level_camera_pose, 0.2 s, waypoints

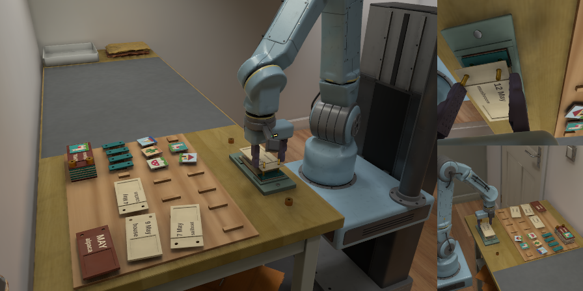R 86 413 732, -1 100 0, -92 -1 -40, 57. Camera 1247, 0 45 89, 100 1 0
R521603433499600500408499460057

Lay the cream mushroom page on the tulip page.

R521604433499600500408499460053
